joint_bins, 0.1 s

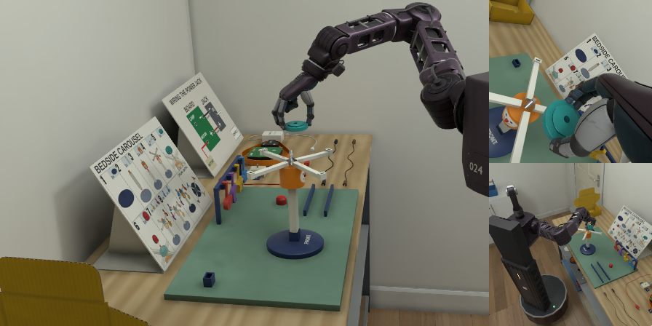R joints 54 131 -49 130 95 -53 34, 286 -429 312, -1 0 -100, 94 -34 -1, 47, tips 12 9 104, 21 69 106, 5 69 105, -8 35 47, -18 36 43. Torso joints 629. Base. Camera 1028 799 730, -41 -85 -34, -88 46 -7

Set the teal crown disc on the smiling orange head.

125 122 129 130 123 131 129 102 128 128 128 127 127 128 128 128 128 128 129 127 128 128 128 128 128 128 128
